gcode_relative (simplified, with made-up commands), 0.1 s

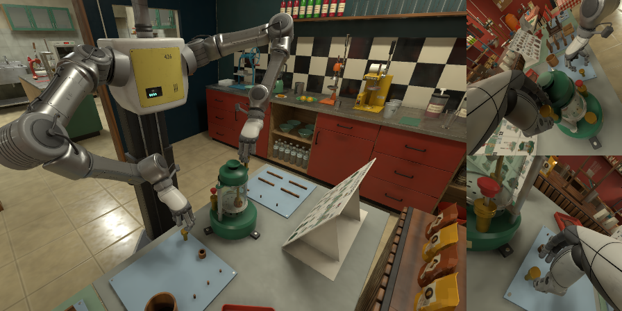R 449 -190 95, 0 0 -100, 100 1 0, 39, tips 14 23 134, 26 78 135, 7 78 135, -11 43 71. L 521 79 283, 1 1 -100, -39 92 0, 19, tips 16 -33 134, 26 -68 136, 7 -69 134, -11 -45 61. Base. Camera 980 -505 700, -59 65 -48, 74 67 0

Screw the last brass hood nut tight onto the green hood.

T1 G91 G1 X0.0 Y0.0 Z0.0 A0.0 B0.0 C0.0 S38.7
T2 G91 G1 X0.2 Y-0.8 Z-0.2 A-0.1 B0.1 C-11.4 S4.6
